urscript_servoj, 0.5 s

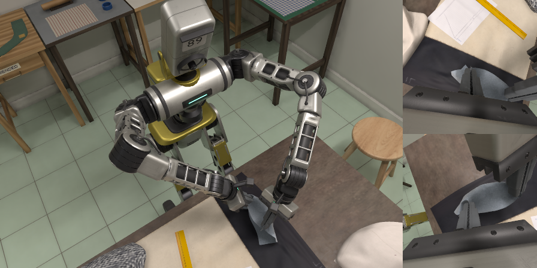R joints 123 18 -144 111 -40 10 -32, 426 -6 897, 15 55 -82, 97 -26 0, 2. L joints 105 16 -124 78 -46 40 -42, 529 -11 897, 9 -49 -86, -99 -17 0, 2. Torso joints 376. Base. Camera 832 -350 1952, -56 27 -79, 52 85 -8
servoj([2.1470, 0.3067, -2.5140, 1.9373, -0.6926, 0.1687, -0.5656]) # right
rq_move(251) # right
servoj([1.8278, 0.2793, -2.1720, 1.3528, -0.8052, 0.6915, -0.7293]) # left
rq_move(250) # left
set_torso([0.376])
set_base([0.000, 0.000, 0.0000])

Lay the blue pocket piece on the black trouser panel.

servoj([2.0146, 0.1889, -2.5539, 1.8548, -0.5248, 0.0507, -0.7289]) # right
rq_move(255) # right
servoj([1.7215, 0.3068, -2.1971, 1.3242, -0.8310, 0.6384, -0.8012]) # left
set_torso([0.375])
set_base([0.000, 0.000, 0.0002])
